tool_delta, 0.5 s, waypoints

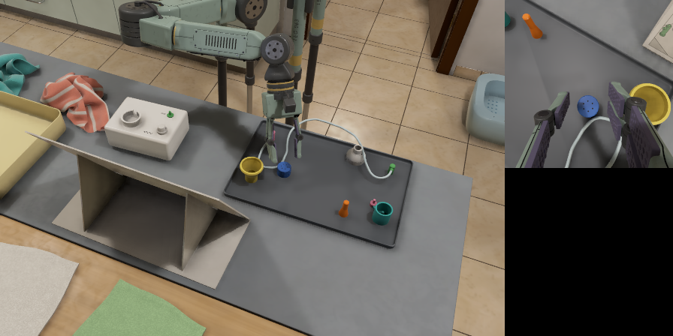R 94 859 792, 10 84 -53, -98 -1 -20, 49. Camera 938, 1 76 65, 100 -2 0

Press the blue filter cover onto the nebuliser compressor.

R492499510501501500500
